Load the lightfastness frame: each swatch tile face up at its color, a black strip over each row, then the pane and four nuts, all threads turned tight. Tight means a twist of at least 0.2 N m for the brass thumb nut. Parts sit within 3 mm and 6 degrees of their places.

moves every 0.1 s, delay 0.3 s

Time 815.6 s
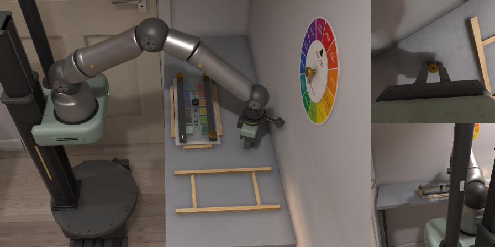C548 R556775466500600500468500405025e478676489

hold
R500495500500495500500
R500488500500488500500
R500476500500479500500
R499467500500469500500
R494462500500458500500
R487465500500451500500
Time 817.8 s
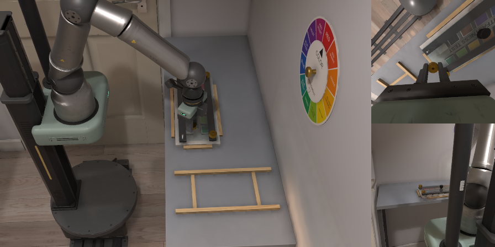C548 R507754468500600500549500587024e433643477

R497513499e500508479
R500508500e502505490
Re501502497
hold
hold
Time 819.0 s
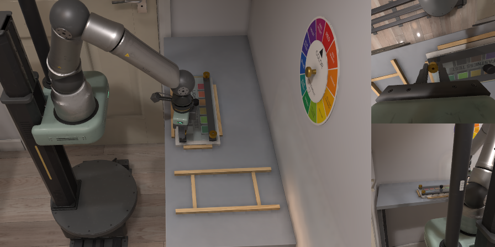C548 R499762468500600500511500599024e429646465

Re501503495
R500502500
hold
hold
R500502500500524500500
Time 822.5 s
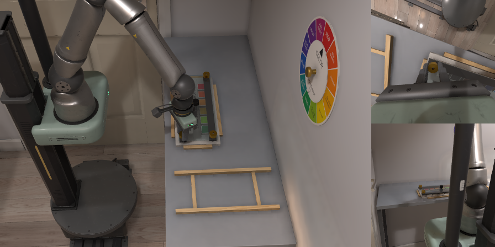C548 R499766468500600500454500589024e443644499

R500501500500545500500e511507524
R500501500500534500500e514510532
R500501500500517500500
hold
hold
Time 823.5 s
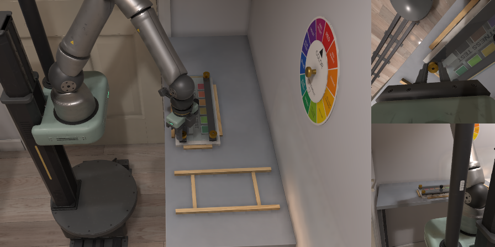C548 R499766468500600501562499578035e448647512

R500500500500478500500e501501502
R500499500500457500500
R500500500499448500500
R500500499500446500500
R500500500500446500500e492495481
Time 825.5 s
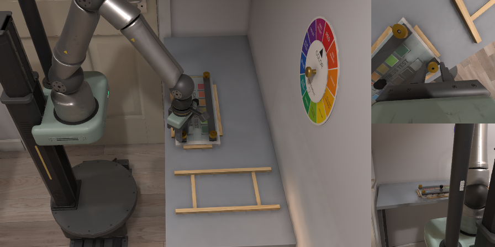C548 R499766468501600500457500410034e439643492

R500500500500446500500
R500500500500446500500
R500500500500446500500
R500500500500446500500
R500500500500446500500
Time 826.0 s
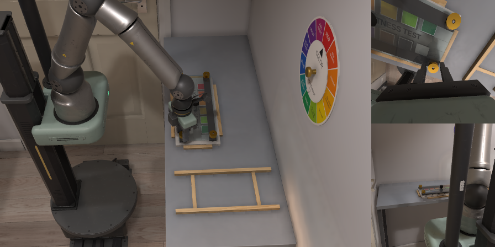C548 R499766468500600500557500418034e437643486

R500500500500446500500
R500500500500445500500
R500500500500446500500
R500500500500446500500
R500500500500448500480
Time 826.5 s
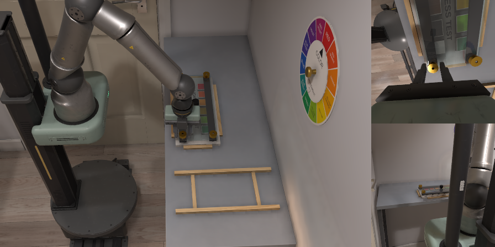C548 R499766468500600500600500509034e436644480

R500500500500467500500
R500500500500488499500
hold
R500500500500503500500
R500500500500522500500
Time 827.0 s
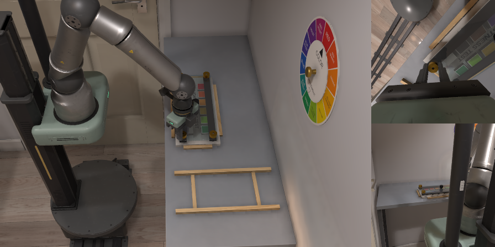C548 R499766468500600500562500579024e434645474

R500500500500544500500
R500500500500554500500
R500500500500556500500
R500500500500556500500
R500500500500555500500
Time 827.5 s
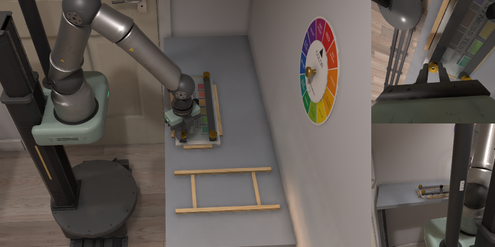C548 R499766468500600500584500554024e434644477

R500500500500555500500
R500500500500556500500
R500500500500556500500
R500500500500556500500
R500500500500556500500
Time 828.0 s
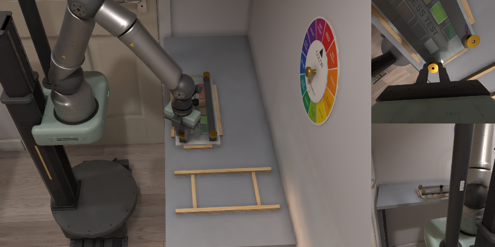C548 R499766468500600500582500443024e437643483

R500500500500555500500
R500500500500555500500
R500500500500556500500
R500500500500556500500
R500500500500556500500
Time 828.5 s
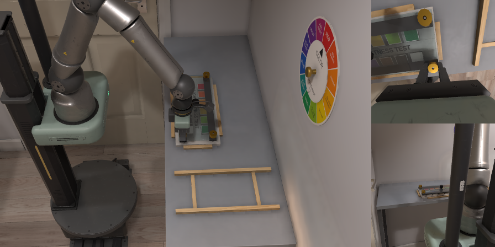C548 R499766468500600500489500401024e439643489

R500500500500556500500
R500500500500555500500
R500500500500556500500
R500500500500556500500
R500500500500556500500e504501508
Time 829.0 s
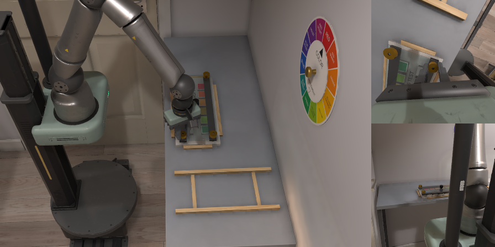C548 R499766468500600500407500463024e441643495

R500500500500556500500
R500500500500555500500
R500500500500555500500
R500500500500556500500
R500500500500556500500
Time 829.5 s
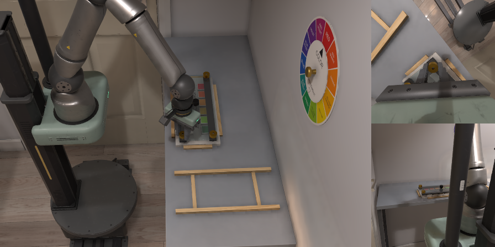C548 R499766468500600500423500564024e443644501

R500500500500556500500
R500500500500553500500
R500500500500534500500
R500500500500512500500
hold
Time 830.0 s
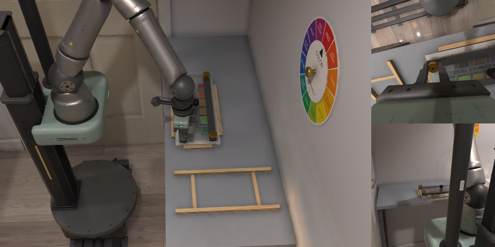C548 R499766468500600500519500598024e446646509

hold
R500500500500500500510
hold
hold
hold
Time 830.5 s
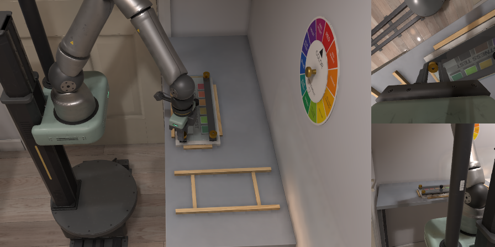C548 R499766468500600500539500592027e448647512

R500500500500489500500
R500500500500467500500
R500500500500452500500
R500500500500447500500
R500500500500446500500
R499500500500446500500
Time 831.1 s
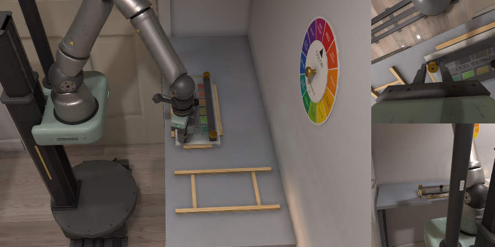C548 R499766468500600500525500597034e447646510

R500500500500446500500
R500500500500445500500
R500500500500445500500
R500500500500446500500
R500500500500446500500
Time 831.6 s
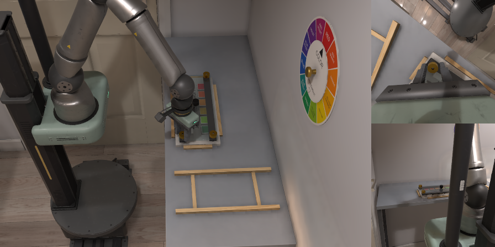C548 R499766468500600500430500572034e444644502

R500500500500446500500
R500500500500446500500
R500500500500446501500
R500500500500446501500
R500500500500446500500
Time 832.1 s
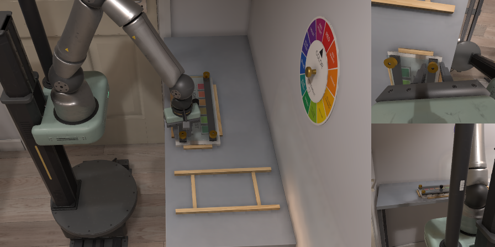C548 R499766468501600500406500465034e441643496

R500500500500445500500
R500500500500445500500
R501500500500446500500
R500500500500446500500
R500500500500446500500
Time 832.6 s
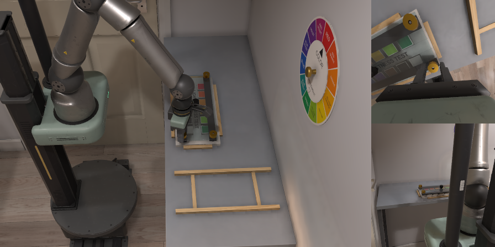C548 R499766468500600500483500401034e439643490

R500500500500446500500
R500500500500446500500
R500500500500446500500
R500500500500446500500
R500500500500446500500
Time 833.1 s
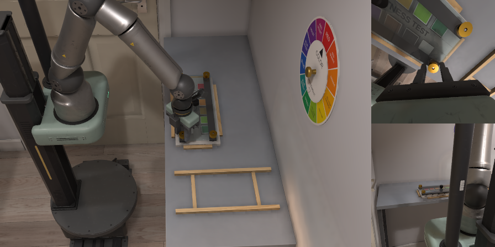C548 R499766468500600500570500429034e437643484

R500500500500446500500
R500500500500446500500
R500500500500445500500
R499500500500445500500
R500500500500457500480
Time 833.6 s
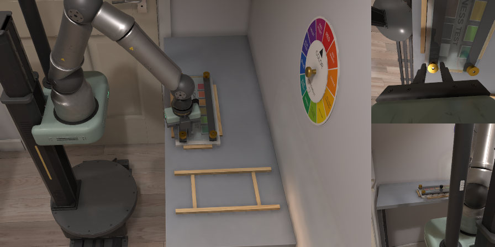C548 R499766468500600500597500524034e435644478

R500500499500479500500
R500500500500494500500
hold
R500500500500511500500
R500500500500533500500
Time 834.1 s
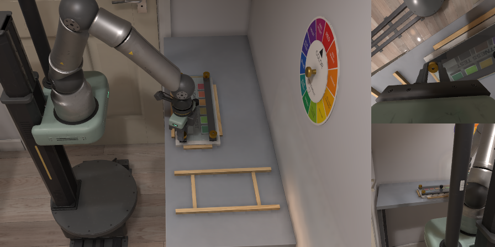C548 R499766468500600500539500592025e433645472

R500500500500549500500
R500500500500554500500
R500500500500555500500
R500500500500555500500
R500500500500554500500
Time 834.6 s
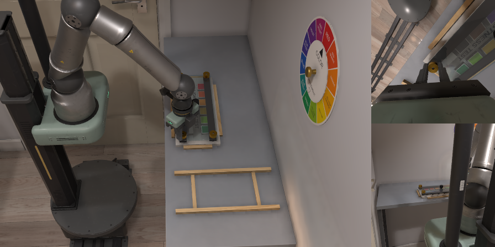C548 R499766468500600500566500575024e434644475

R500500500500554500500
R500501500500555500500
R500501500500555500500
R500501500500555500500
R500501500500555500500
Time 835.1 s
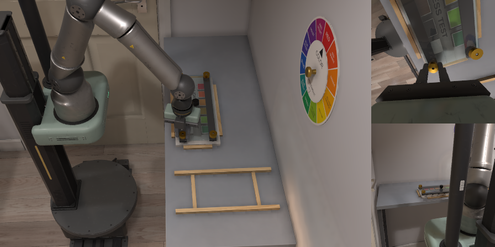C548 R499766468500600500598500480024e436643482

R500501500500554500500
R499501500500554500500
R499501500500555500500
R499501500500555500500
R500501500500555500500
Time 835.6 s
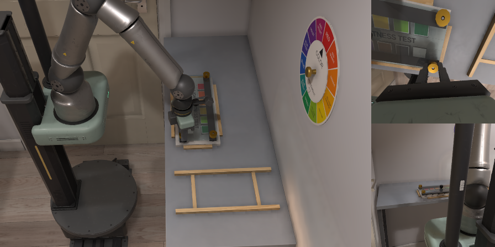C548 R499766468500600500531500405024e439643488

R500501500500554500500
R500501500500554500500e503501506
R500501500500555500500
R500501500500555500500
R500501500500555500500
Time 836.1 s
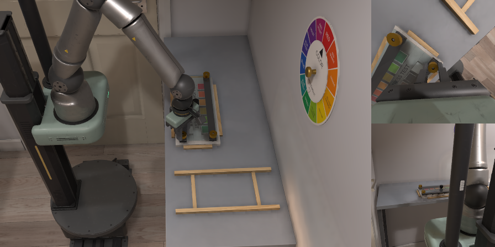C548 R499766468500600500425500434024e441643494

R500501500500554500500
R500501500500554500500
R500501500500555500500
R500501500500555500500
R500501500500554500500
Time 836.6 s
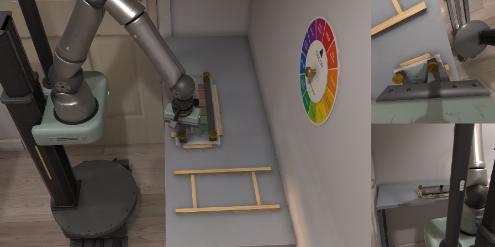C548 R499766468500600500405500532024e443644499

R500501500500554500500
R500501500500555500500
R500501500500555500500
R500501500500544500500
R500501500500522500500
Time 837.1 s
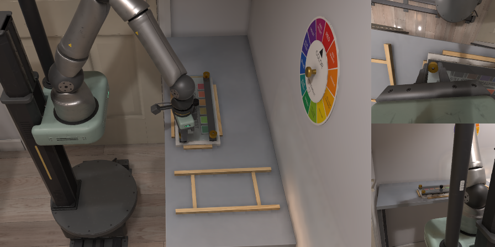C548 R499766468500600500481500598024e446645507

hold
hold
R500501500500500500510
hold
hold
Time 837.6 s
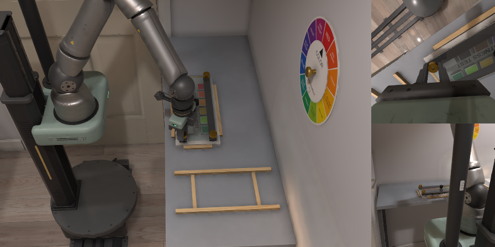C548 R499766468500600500542500591024e448647512

hold
R500500500500497500500
R500500500500479500500
R500500500500457500500
R500499499500447500500
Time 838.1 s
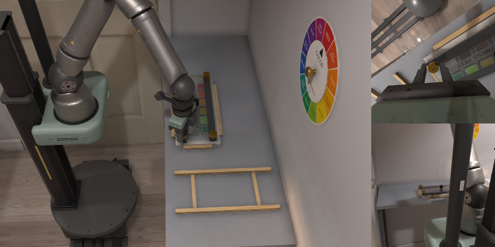C548 R499766468500600500542500591034e448647512

R500500500500446500500
R500500500500446500500
R500500500500446500500
R500500500500446500500
R500500500500446500500
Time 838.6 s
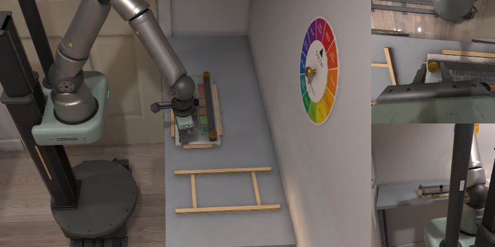C548 R499766468500600500468500595034e446645506

R500500500501446500500
R500500500501446500500
R500500500500446500500
R500500500500445500500
R500500500500445500500
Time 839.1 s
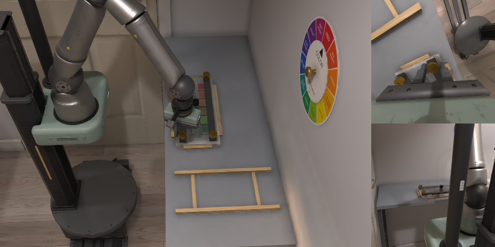C548 R499766468500600500402500520034e443644499

R500500500500446500500
R500500500500446500500
R500500500500446500500
R500500500500446500500
R500500500500446500500
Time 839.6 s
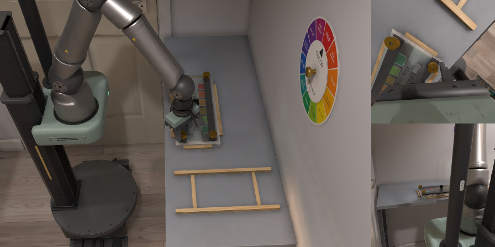C548 R499766468500600500434500425034e440643493

R500500500500446500500
R500500500500446500500
R500500500500446500500
R500500500500446500500
R500500500500446500500
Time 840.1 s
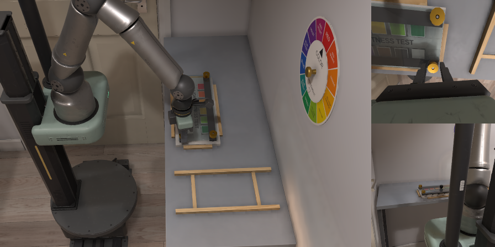C548 R499766468500600500531500405034e438643487

R500500500500445500500
R500500500500445500500
R500500500500446500500
R500500500500446500500
R500500500500446500500
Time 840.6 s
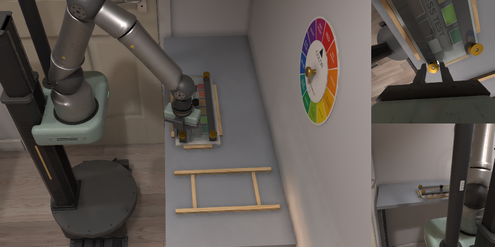C548 R499766468500600500598500480034e436643481

R500500500500446500500
R500500500500448500480e495504483
R500500500500467500500
R500500500500489500500
hold
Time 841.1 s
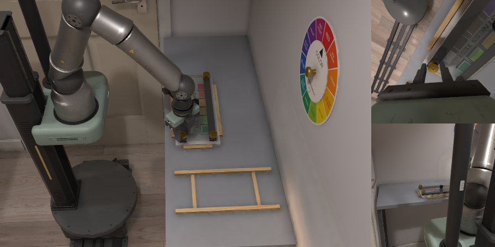C548 R499766468500600500574500567034e434645474

R499500500500503500500
R499501500500521500500
R499501500500543500500
R499501500500554500500
R499501500500557500500
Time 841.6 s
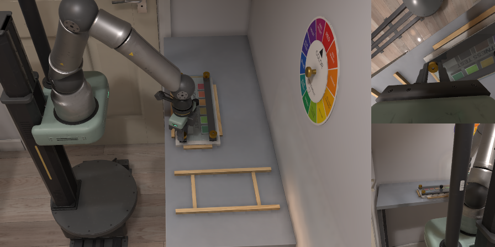C548 R499766468500600500542500591024e433645471

R500501500500557500500
R500501500500556500500
R500501500500556500500
R500501500500557500500
R500501500500556500500
